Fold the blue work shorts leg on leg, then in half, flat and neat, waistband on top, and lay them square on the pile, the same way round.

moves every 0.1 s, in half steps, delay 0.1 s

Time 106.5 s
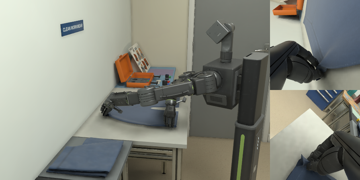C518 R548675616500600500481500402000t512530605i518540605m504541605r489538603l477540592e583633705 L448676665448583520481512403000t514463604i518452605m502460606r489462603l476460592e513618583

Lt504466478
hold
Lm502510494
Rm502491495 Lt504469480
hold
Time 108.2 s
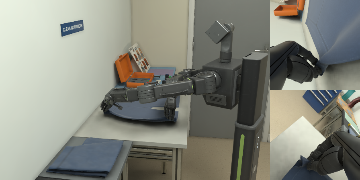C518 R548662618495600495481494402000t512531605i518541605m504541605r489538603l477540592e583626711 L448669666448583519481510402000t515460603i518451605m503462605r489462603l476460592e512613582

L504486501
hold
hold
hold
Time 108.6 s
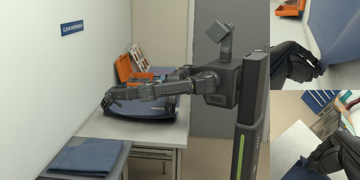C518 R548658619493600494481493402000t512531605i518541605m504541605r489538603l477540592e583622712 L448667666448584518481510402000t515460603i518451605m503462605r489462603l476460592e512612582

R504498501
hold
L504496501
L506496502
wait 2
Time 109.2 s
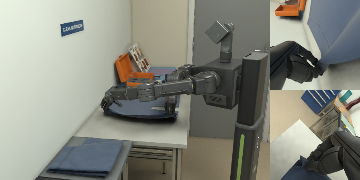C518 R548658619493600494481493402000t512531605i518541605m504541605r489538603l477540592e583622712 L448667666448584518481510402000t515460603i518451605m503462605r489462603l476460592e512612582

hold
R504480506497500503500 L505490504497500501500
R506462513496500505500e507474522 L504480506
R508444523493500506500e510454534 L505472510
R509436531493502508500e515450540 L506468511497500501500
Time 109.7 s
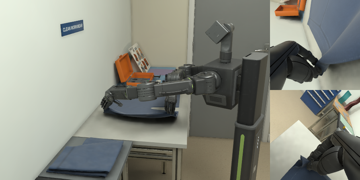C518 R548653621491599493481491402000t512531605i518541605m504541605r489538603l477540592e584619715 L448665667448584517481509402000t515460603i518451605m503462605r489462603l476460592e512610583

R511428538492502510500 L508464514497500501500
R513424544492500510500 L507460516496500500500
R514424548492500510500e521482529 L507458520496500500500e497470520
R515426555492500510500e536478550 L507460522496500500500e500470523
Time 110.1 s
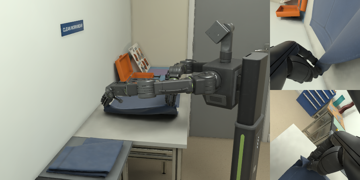C518 R550642627486598488481486403000t512531605i518541605m504541605r489538603l477540592e588613722 L449659670448584516481507402000t515460603i518451605m503462605r489462603l476460592e511607584

R516430560492502510500 L507460522495500502500
R518430565492502510500 L508462523
R519434567492502510500e545500550 L510462525
R518438571492502510500 L509464527497500501500
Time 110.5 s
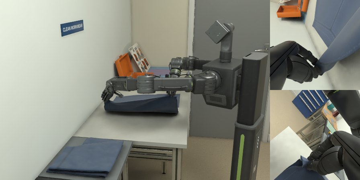C518 R551632636481597485481481404000t512531605i518541605m504541605r489538603l477540592e595610731 L450654673447584514481505402000t515460603i518451606m503462605r489462603l476460592e511602587

R519442574492502510500 L508464529496500500500
R519446578492502510500 L509466531
R521450579492502510500 L509468531495500502500
R519456578493502508500 L510472530
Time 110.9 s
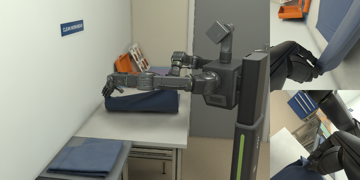C518 R554622647475595480481475405000t512531605i518541605m504541605r489538603l477540592e604611739 L450649677447584512481503402000t515460603i518451606m503462605r489462603l476460592e511600591

R520464572493500508500 L509474527e502480529
R515470566493500506500 L510476525497500501500
R515476557495500507500 L508480523
R512482547 L508484518
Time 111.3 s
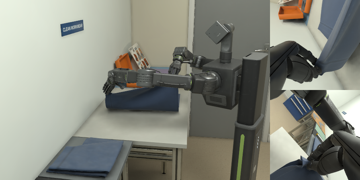C518 R556617659471593476482471406000t512531605i518541605m504541605r489538603l477540592e613613745 L451645682447584511481501402000t515460603i518451606m503462605r489462603l476460592e511597595

R509488531499502504500
R507492516 L504494506
hold
R504498501500500500500
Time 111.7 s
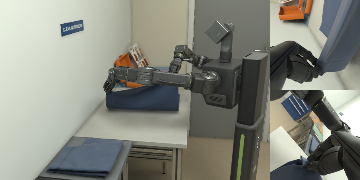C518 R557615664469592476482469407000t512531605i518541605m504541605r489538603l477540592e616613747 L452644684447584511481500402000t515460603i518451606m503462605r489462603l476460592e512596597

hold
hold
R503498499
hold
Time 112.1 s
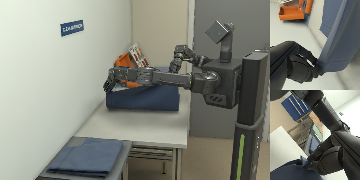C518 R557615664469592476482469407000t512531605i518541605m504541605r489538603l477540592e616613747 L452644684447584511481500402000t515460603i518451606m503462605r489462603l476460592e512596597

hold
B501497500
B505489500
B511477500
B517465500
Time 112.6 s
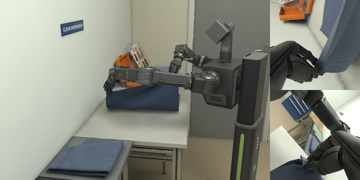C518 R558615668469592476482470406000t512531605i518541605m504541605r489538603l477540592e617613752 L453644688447584511481501402000t515460603i518451606m503462605r489462603l476460592e513596602

L505498510497500501500 B522456500
B525450500
B526447501
B525448501
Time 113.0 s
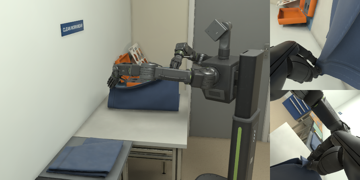C518 R563615696469592475482469407000t512531605i518541605m504541605r489538603l477540592e621613776 L458644716446584510481500402000t515460603i518451606m503462605r489462603l476460592e517596626

B523453500
B519461500
B514471500
B508484500
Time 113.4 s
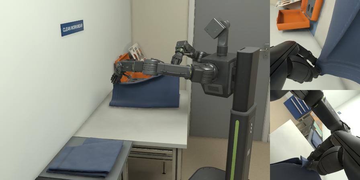C518 R566615713469592475482469407000t512531605i518541605m504541605r489538603l477540592e625613795 L461644732446584510481499402000t515460603i518451606m503462605r489462603l476460592e521596644

hold
hold
hold
hold
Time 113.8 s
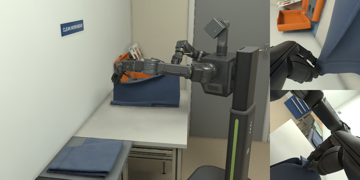C518 R566615712469592476482469406000t512531605i518541605m504541605r489538603l477540592e625613796 L461644732446584510482500402000t515460603i518451606m503462605r489462603l476460592e521596645

hold
hold
hold
hold
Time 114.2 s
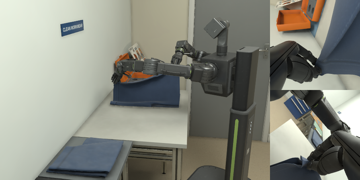C518 R566615713469592476482469407000t512531605i518541605m504541605r489538603l477540592e625613796 L461644733446584510481500402000t515460603i518451606m503462605r489462603l476460592e521596646

hold
hold
hold
hold
hold
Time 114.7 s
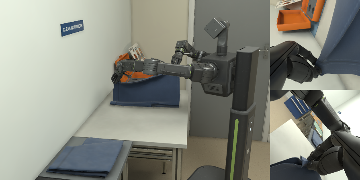C518 R566615713469592476482469407000t512531605i518541605m504541605r489538603l477540592e625613796 L461644733446584510481500402000t515460603i518451606m503462605r489462603l476460592e521596646

hold
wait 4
R506502511498500499500 L505500504
R510506525 L505504508
R512512541494498498500 L508510514497500501500
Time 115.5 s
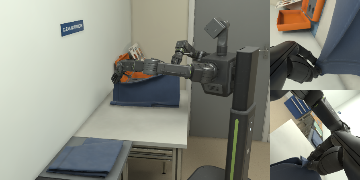C518 R567615715470592475482469407000t512531605i518541605m504541605r489538603l477540592e626614797 L461645733446584510481500402000t515460603i518451606m503462605r489462603l476460592e521596646

R513518554495498496500 L508514518496500500500
R515526566493498495500 L507518522495500502500
R517534573491498495500 L508520524495500502500
R517540579491498495500 L509524527495500502500
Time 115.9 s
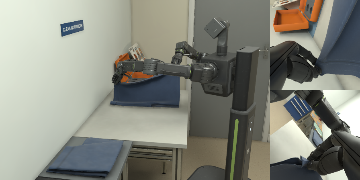C518 R568619724472591471482465408000t512531605i518541605m504541605r489538603l477540592e634620799 L462647736446584508481497402000t515460603i518451606m503462605r489462603l476460592e521597650

R518548582490496492500 L509526527495500502500
R519554580490496492500 L509528527493500502500
R517560577490496492500 L509530527
R516564575492496493500e553534501 L508532524493500502500
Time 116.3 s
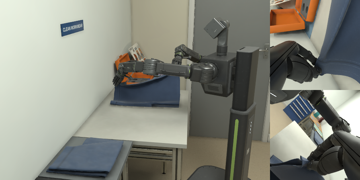C518 R571629738476590465483460410000t512531605i518541605m504542606r489538603l477540592e644627801 L463653741445584505481494402000t515459603i518451606m503462605r489462603l476460592e522599656

R516568570492496493500e549530500 L508532524
R515572566490496492500e542530497 L507532522495500502500
R513576561490496494500e537520499 L507534522495500502500
R511578556491496495500e528510500 L507534520493500502500
